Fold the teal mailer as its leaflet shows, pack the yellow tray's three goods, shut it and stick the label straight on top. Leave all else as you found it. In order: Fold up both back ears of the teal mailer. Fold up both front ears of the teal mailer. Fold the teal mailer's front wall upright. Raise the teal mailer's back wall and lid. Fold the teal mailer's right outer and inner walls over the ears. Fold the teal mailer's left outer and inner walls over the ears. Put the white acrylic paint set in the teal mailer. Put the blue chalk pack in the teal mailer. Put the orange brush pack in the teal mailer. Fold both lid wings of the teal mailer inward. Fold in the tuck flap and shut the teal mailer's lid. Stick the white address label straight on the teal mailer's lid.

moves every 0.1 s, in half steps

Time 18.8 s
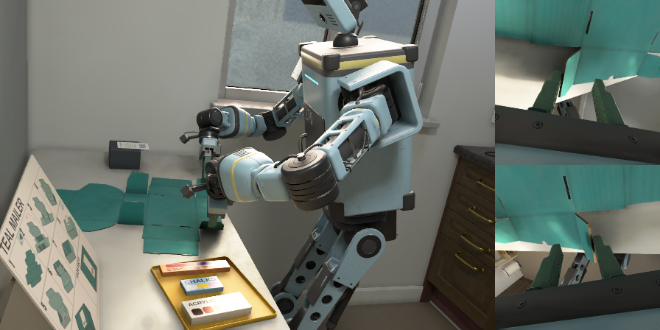C518 R484639643506585447489553584042e540603721 L495639570493584553489446584042e542572480

R508472457514500500492 L495472544484500498492
R506484451518500502500 L494484549482500498500e442496542
R506496446517500504494 L494496554483500496494e440500551
R507508445510500501500 L494510554490500499500
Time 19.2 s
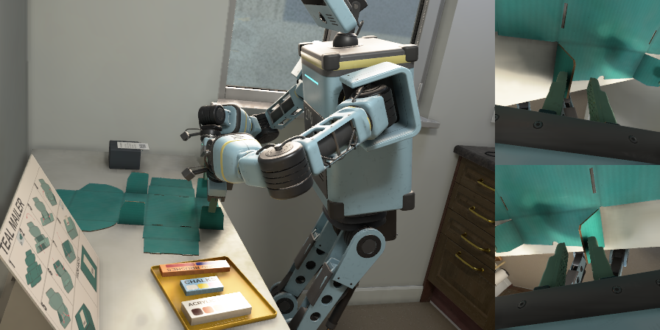C518 R485636633505590457488543589028e532605713 L494636580494590543488456589028e531571489

R508518450 L493520552
R507532455 L494532547
R506540458 L496542541
R505550468 L496550531
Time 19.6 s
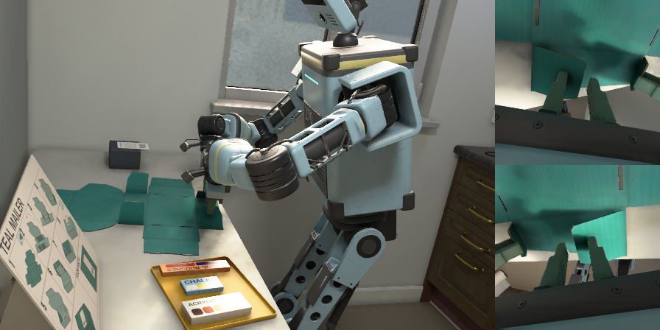C518 R487642623506591459488542590028e530609705 L493643591494591542488458590028e525577498

R502550477 L497550521500500500500
R501534487 L498534511
R501516497 L499516503
L498510501
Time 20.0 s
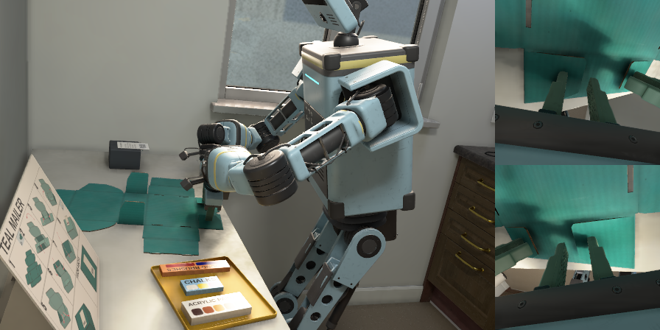C518 R487649620505591458488542590028e532611702 L492649593494591542488458590028e525581502

R500506500 L498506501
R501488502 L500488500
R500464504 L501464497e493478490
R497436507 L500432493e491462482
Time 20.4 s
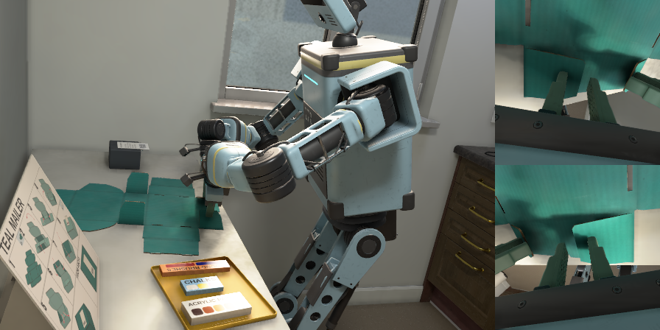C518 R487644621506591459488542590028e531610703 L492644593494591542488458590028e524579501

R498428508500498500500 L501420490500502500500e493458481
R502446506501494502500 L493442493497514502500
R502470503502488503500 L485470495493528504500
R504486502503476505500 L480490499492534505500
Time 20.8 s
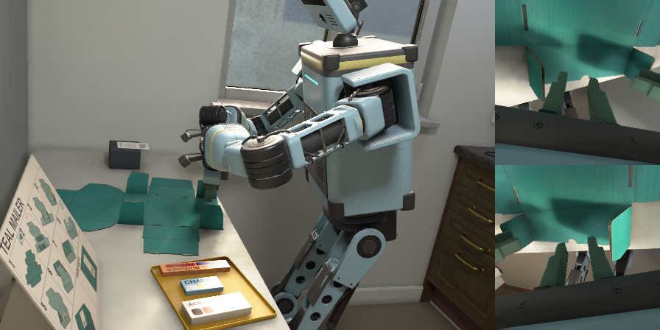C518 R487634622506591460483541590028e527607704 L491634591497592540498460592028e521571499

R506492501504468507500 L477496498492536505540
R506498498507468507500 L475502497492534505540
R505502497507470507516 L473506498493532507540
R506504494505472508500 L471512500493532507540
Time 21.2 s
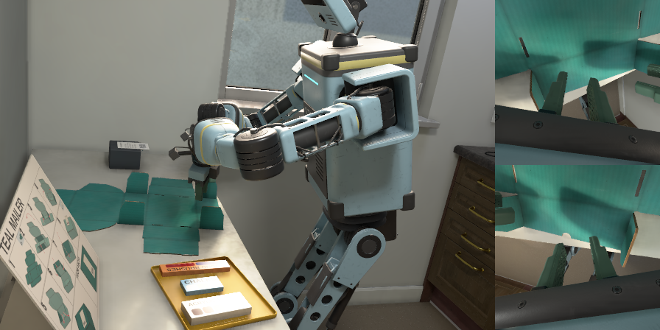C518 R488633622510593466460535585033e522604702 L485634591502594534524466591028e517569504

R506506491505474508500 L468516499492532505540
R509510487505476508500 L464516499490532507540
R507514486505474508500 L464518499491532508540e480490535
R507514486505474508500 L465518501493534507540
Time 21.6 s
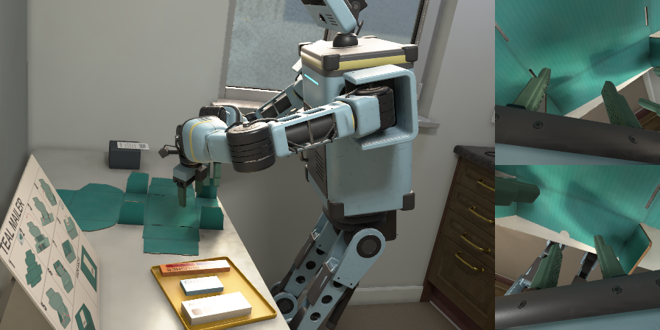C518 R490635619510596472440528575044e520603700 L477638591506596526551475582077e513568511

R509514485505474508500 L464516499493534507536
R509514485505474508500 L464518499491532508500
R506512484507474510500 L464516499490532507500
R508514483507474510500 L464516499492534505500
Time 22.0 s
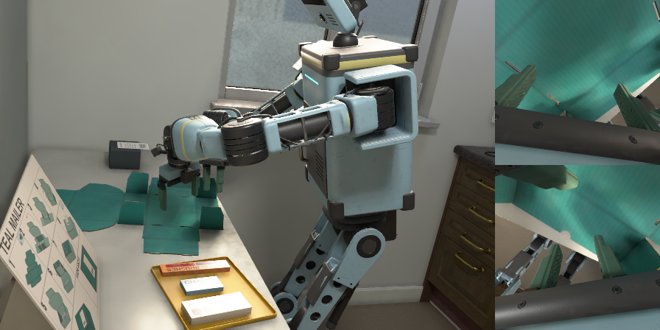C518 R492638615508597479424520562044e517603696 L469641591507598518571482568106e509568519

R508514483505472508500 L464518499493534507500
R506514484507472507500 L464518499491532508500
R508514483507474507500 L464516499491532508500
R509514485505474508500 L462516501491534508500
